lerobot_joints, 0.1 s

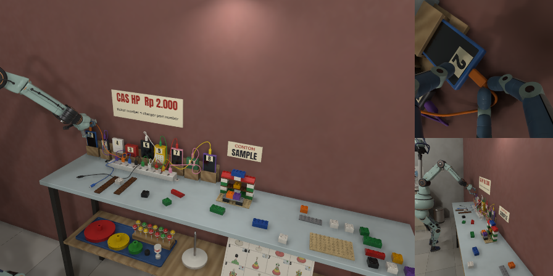R joints 37 34 94 98 34 -119, 621 -313 188, 82 2 -57, 57 0 82, 30, tips 0 -51 146, 11 8 144, -4 3 138. Torso joints 282. Base. Camera -873 -1182 829, 91 12 -39, 14 -99 4
{"j1.pos": 36.6, "j2.pos": 34.4, "j3.pos": 94.4, "j4.pos": 98.0, "j5.pos": 33.6, "j6.pos": -118.8, "grip.pos": 21, "thumb_x.pos": 0.0, "thumb_y.pos": -50.5, "thumb_z.pos": 146.5, "index_x.pos": 11.2, "index_y.pos": 7.8, "index_z.pos": 144.5, "middle_x.pos": -4.5, "middle_y.pos": 3.3, "middle_z.pos": 138.2, "t1.pos": 281.7, "forward.pos": 0.0, "left.pos": 0.0, "turn_left.pos": 0.0}

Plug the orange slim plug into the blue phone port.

{"j1.pos": 36.3, "j2.pos": 34.9, "j3.pos": 94.3, "j4.pos": 98.1, "j5.pos": 33.4, "j6.pos": -118.8, "grip.pos": 11, "thumb_x.pos": 0.0, "thumb_y.pos": -50.1, "thumb_z.pos": 147.1, "index_x.pos": 2.0, "index_y.pos": 1.5, "index_z.pos": 139.5, "middle_x.pos": 3.8, "middle_y.pos": -2.3, "middle_z.pos": 132.4, "t1.pos": 281.3, "forward.pos": -0.1, "left.pos": -0.1, "turn_left.pos": 0.0}
